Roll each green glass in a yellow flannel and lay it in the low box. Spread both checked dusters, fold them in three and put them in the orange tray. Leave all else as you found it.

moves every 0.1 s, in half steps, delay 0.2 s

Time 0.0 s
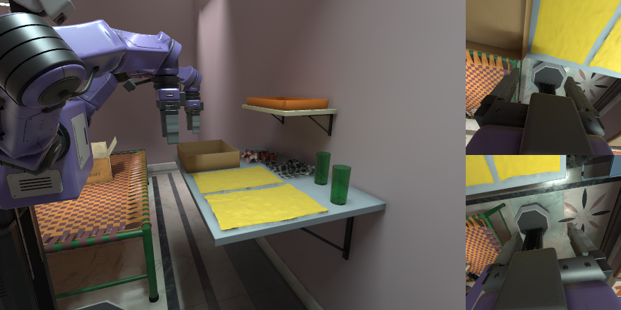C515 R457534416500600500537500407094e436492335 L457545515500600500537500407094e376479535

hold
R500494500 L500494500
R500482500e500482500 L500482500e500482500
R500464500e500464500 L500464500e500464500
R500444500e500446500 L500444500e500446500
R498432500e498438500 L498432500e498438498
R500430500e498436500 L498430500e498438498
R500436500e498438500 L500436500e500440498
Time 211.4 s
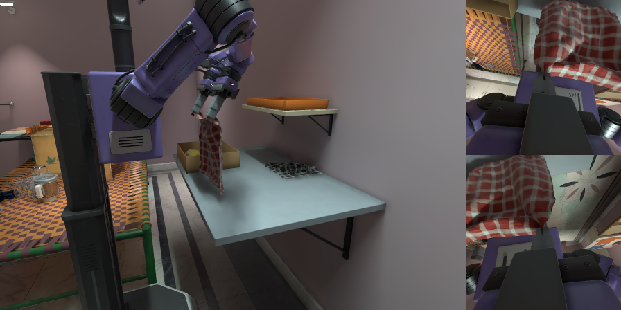C515 R482525455454587481538500407003e497466383 L463525502454587482537500407002e426463567

R553542521503500493500 L553544523503498493500e531526500
R555546522504500491500 L555548522504498491500
R555550522504500489500e524528520 L555552522504498489500
R555554522504500489500 L555554520504500489500
R557556522504500489500 L555556522504500489500
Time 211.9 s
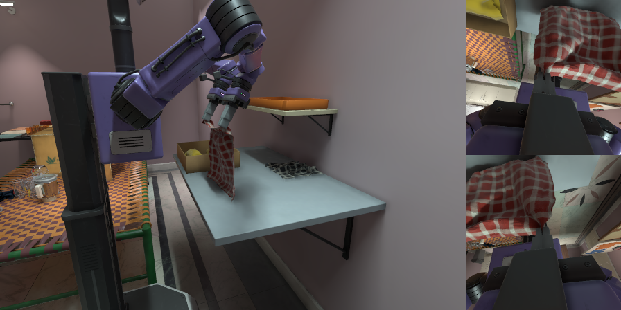C515 R491533459457588482537500407003e500469387 L472533506457588483538500407002e431467567

R555558522506500489500 L557558522504500487500
R555560522506500487500 L555560522506500487500e529530501
R555562522506500487500 L555560522506500487500
R555562522506500487500e522534518 L555562522506500487500
R555562522506500487500e520536519 L555562522506500487500
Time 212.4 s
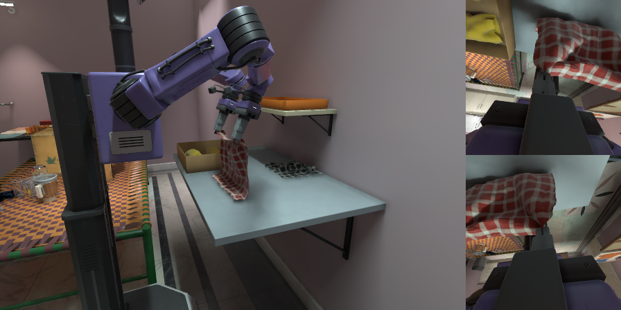C515 R504546464464592485537500407003e505476392 L485546511464592486537500407002e438473566

R555562522505500485500e519538517 L555564522505500485500
R555562522507500484500e516534519 L555564520505500485500
R555562522507500484500e516532519 L555564522505500485500
R555564522507500484500e514532520 L555564522505500483500
R555564522507500484500e514534520 L555564522507500482500
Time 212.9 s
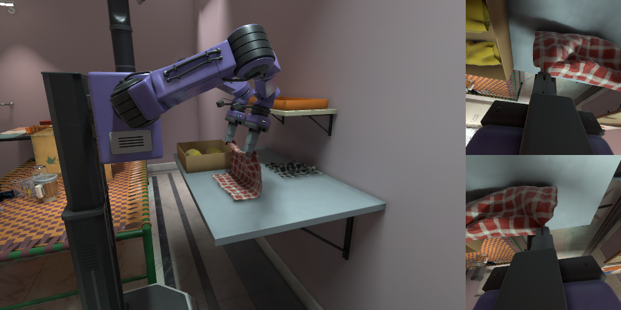C515 R515559469473596489537500407003e509483396 L496559516473596489537500407002e444480565

R555564522507500482500e514538520 L555564522507500482500
R555564522507500482500e512534520 L555562522507500482500
R553562523507500482500e512536520 L553562523507500482500
R553562521507500482500 L553562521507500482500
R551560521509500482500 L551560521507498482500
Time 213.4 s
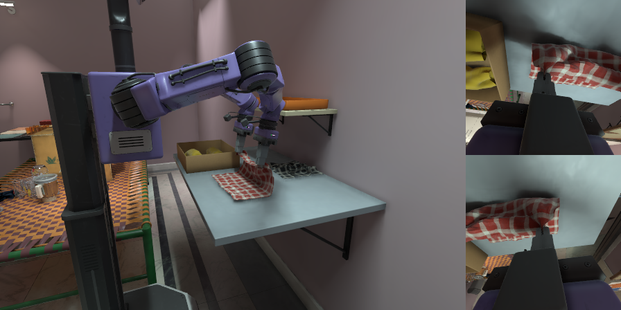C515 R526572473484598493537500407003e512490401 L507572520484599494537500407002e449487564

R551560521509500480500 L553560521507498480500
R553558521509500480500 L550560519507500480500e515534493
R548558520509500480500 L550558519508500478500e515536493
R546556520509500480500 L546554518508500478500
R542550517509500480500 L542550517509500480500
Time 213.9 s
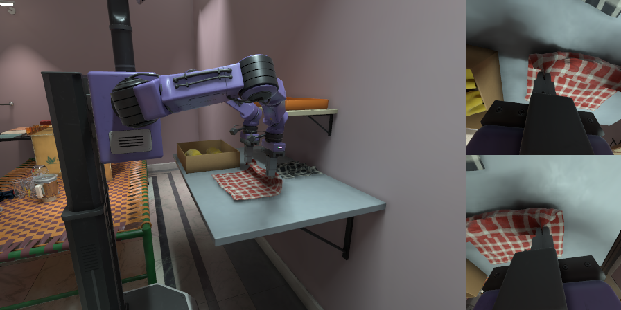C515 R537584477496600498537500407003e514497405 L518584525497600499537500407002e453494562

R537544513507500482500 L537542513507500482500
R531536513506500487500 L530536511506500487500
R524532510504500491500 L524532510
R518524507503500493500 L518524507501500494500
R513516506 L511518506501500496500
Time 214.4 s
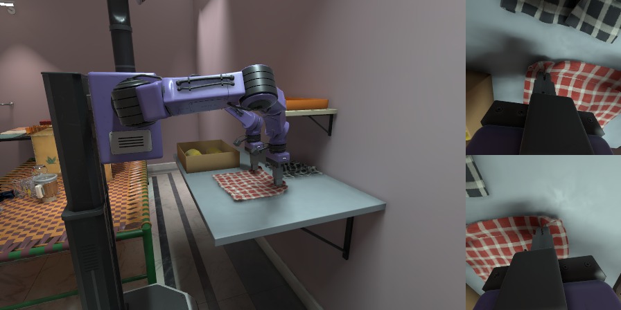C515 R544593480507600503537500407003e514501407 L525593527507600503537500407002e455498560

R507508503501500496500 L507508503
hold
hold
hold
hold
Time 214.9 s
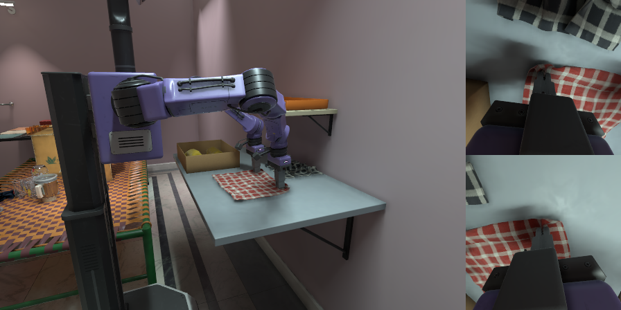C515 R546596481510599504537500407003e514503409 L527596528509599504537500407002e456500559

R500506500e502512498 L500506500
R500510500500500500510e502514498 L500510500500500500510
R501510496e501512496 L497510505
R504506489500500500517 L496506509500500500514
R503502485 L495502515
R505500485500500500510 L493500516500500500510
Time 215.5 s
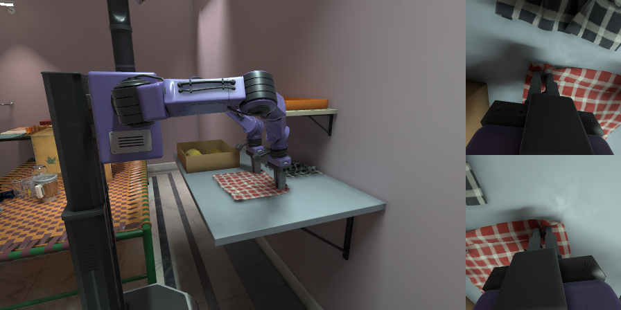C515 R546597480510599504537500407024e514504408 L527597529509599504537500407024e456501559

R505500485 L493500516
R507500484500500500508 L495500515500500500508
R506500487 L494500513
R506498489 L496498513
R505494495 L500496510502500498500
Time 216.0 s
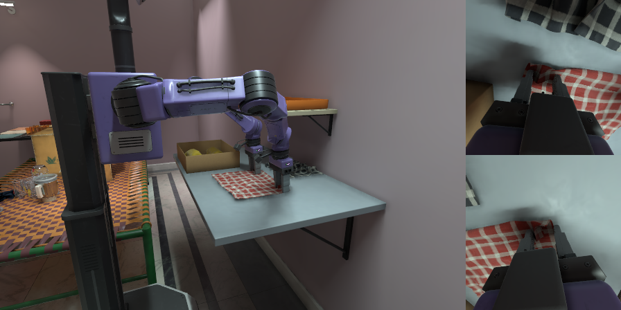C515 R547597477510599504537500407042e514504406 L525597532509599504537500407042e455500561

R510490498501500496500 L508492509501500496500
R520490507504500489500 L518490509504500489500e497498505
R530490511507500482500 L529490513507500482500
R539492515510500478500 L539490515508500476500
R544492518511500473500 L546492518509500474500
